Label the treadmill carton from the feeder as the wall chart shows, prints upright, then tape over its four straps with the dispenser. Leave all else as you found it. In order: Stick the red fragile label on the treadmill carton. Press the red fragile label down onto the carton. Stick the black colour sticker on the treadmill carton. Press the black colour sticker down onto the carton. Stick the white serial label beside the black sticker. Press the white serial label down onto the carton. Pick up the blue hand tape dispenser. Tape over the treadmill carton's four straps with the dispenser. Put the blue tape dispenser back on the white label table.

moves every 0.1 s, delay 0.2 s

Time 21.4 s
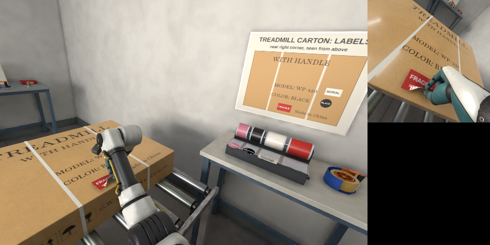C522 R439618383504599488426511567000t514540624i516556625m506545564r490542558l478541553e490600310 E458516

Rt502485500i498514501m500499504l500500503
Rt502490500i498515502r500500502
Rt499501500m500500502r500500502l500500502
Rt499505501i498507502m500500502r500500502
Rm500500502r500500502
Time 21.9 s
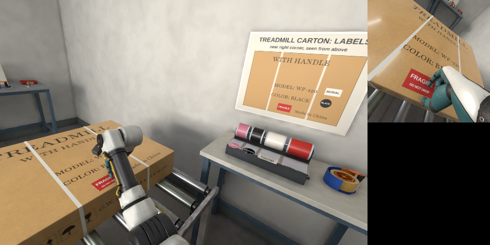C522 R439618382504599487426511566019t516522624i515568624m507544570r490541562l478541557e490601310 E458516

Rt500503500i499505502m500500502r500500502l501500501
Rm500500502r500500502
R500499500502500502500i499504502m500500502l501499501
R500493501507500507500r500499501
R500491503514499513500i499503501r500499501
R500491504519498518500i500497499l500499501
